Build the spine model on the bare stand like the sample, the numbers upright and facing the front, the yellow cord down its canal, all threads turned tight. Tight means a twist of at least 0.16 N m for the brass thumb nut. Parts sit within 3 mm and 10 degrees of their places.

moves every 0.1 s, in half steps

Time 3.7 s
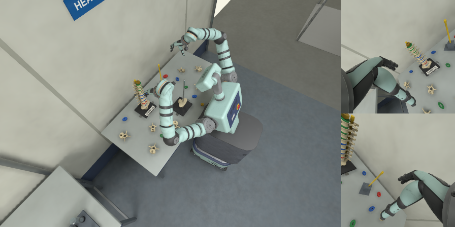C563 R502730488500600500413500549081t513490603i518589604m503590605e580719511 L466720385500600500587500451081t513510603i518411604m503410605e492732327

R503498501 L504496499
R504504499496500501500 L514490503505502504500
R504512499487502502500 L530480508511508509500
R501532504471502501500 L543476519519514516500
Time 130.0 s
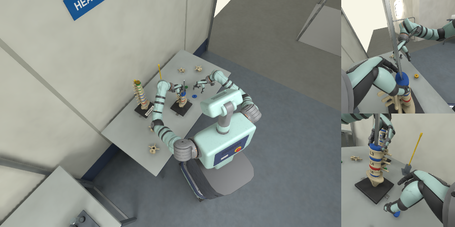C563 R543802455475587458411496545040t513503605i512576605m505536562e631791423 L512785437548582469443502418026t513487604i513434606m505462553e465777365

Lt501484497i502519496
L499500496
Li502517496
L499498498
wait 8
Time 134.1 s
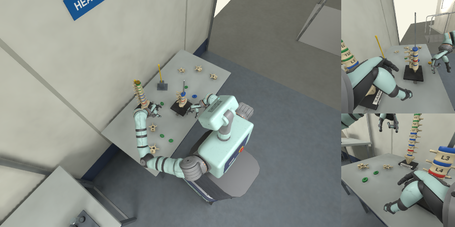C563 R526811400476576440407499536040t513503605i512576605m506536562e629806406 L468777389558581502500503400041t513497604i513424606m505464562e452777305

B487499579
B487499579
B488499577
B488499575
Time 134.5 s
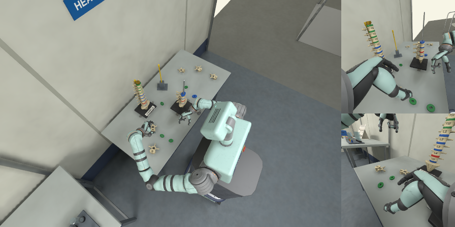C563 R512811383491576436401499513040t513503605i512576605m506536562e610806413 L458777358556581516523503403041t513497604i513424606m505464562e463777273

B488499571
B489499566
B490499560
B492500552
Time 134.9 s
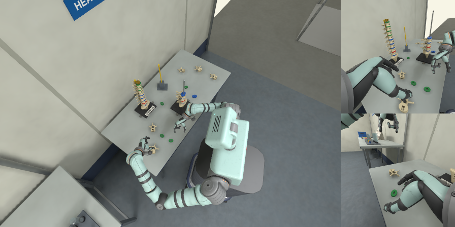C563 R503811366503576435400499493040t513503605i512576605m506536562e593806416 L455777332552581527542503409041t513497604i513424606m505464562e477777249

B493500543
B495500534
B496500523
R501498502 B498500513
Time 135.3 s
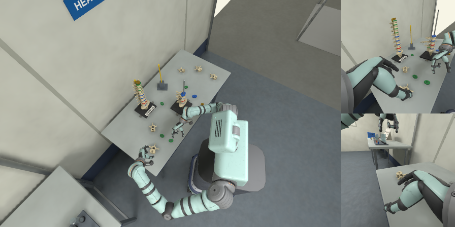C563 R500811358509576436401499484040t513503605i512576605m506536562e584806415 L455777319549581531550503414041t513497604i513424606m505464562e487777237

hold
hold
hold
hold
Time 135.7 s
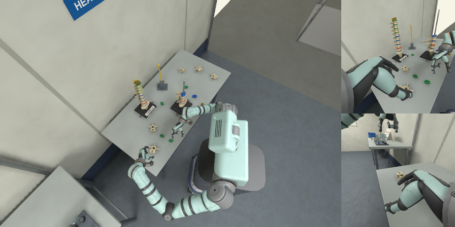C563 R500812358510576436401499484040t513503605i512576605m506536562e583806415 L455777319549581531550503414041t513497604i513424606m505464562e488777236

hold
R487504495502502499500 L510508493496502501500
R466510490502506496500 L521522488493504500500
R444518483502510496500 L531536481491506501500
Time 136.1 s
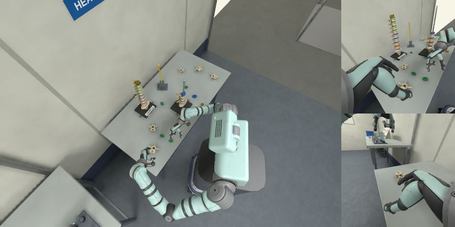C563 R495814357509577436401501487040t513503605i512576605m506536562e579806414 L458780317549583528549500413041t513497604i513424606m505464562e488778235

R428524477502514496500 L538548474490508502500
R411528474501520494500e428524448 L546558468490510502500
R399530470498526497500e424526433 L554568462491512501500
R395528468496532501500e433524425 L559572462494514499500
